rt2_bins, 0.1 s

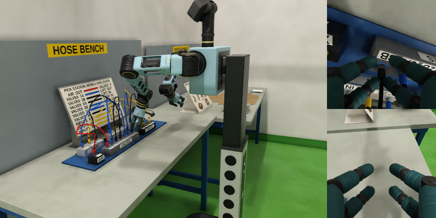R 332 -286 164, -7 -82 -57, -100 9 -1, 20, tips 19 -18 131, 19 18 131, -19 19 131, -19 -18 131. L 473 73 80, 30 11 -95, -34 94 0, 15, tips 19 17 128, 19 -13 127, -19 -9 130, -19 10 131. Base. Camera -325 1317 574, 42 -87 -25, -90 -43 -2

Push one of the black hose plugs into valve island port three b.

0 128 128 128 128 128 128 208 128 128 128 128 128 128 128 128 128 128 128 128 128 128 128 128 128 128 249 128 126 128 128 130 127 128 131 127 128 125 127 128 128 128
